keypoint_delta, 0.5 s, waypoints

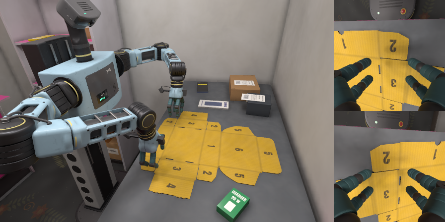R -81 507 548, 7 96 25, 28 -26 92, 62, tips 19 -39 123, 19 40 125, -19 40 125, -19 -39 124. L 10 507 850, -8 96 -25, 28 26 92, 63, tips 19 40 124, 19 -39 123, -19 -39 123, -19 39 124. Base. Camera 1342, -4 50 87, 100 7 0

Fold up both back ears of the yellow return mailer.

R614516444519492553505484511t500510489i500490489m500490489r500510490 L624516487484491443500485489t500489490i500510491m500511491r500489491 B500500500
